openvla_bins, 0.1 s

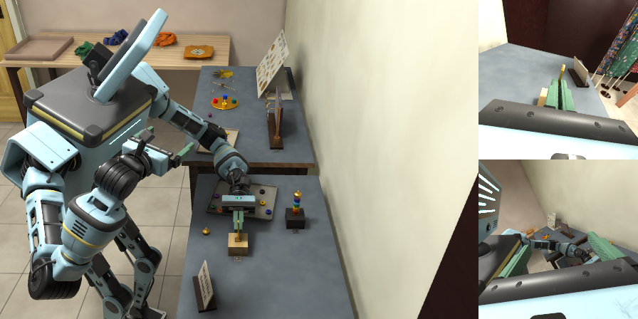R -177 -51 1052, 41 -45 79, 90 36 -26, 110. L -3 220 1322, -1 70 -72, -100 -1 0, 4. Base. Camera 1014, 1 -83 -56

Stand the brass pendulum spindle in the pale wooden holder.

128 128 128 128 128 128 255 128 128 128 128 128 128 65 128 128 128
